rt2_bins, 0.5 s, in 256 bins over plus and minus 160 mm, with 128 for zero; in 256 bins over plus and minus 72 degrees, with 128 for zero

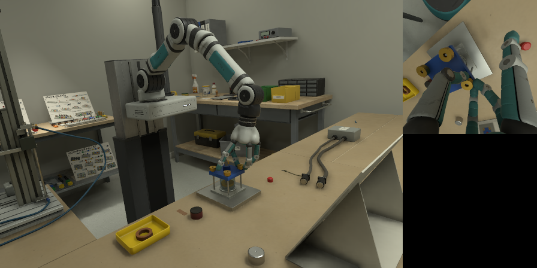R 649 -77 114, -13 -11 -99, 99 -3 -13, 15, tips 0 -16 146, 97 -32 142, 10 8 144, -1 17 145, -91 -30 145. Camera 1165 -803 465, -68 70 -25, 73 68 -8

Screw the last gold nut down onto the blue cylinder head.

0 128 127 128 122 113 31 254 128 128 129 128 128 128 127 128 127 130 128 128 128 128 128
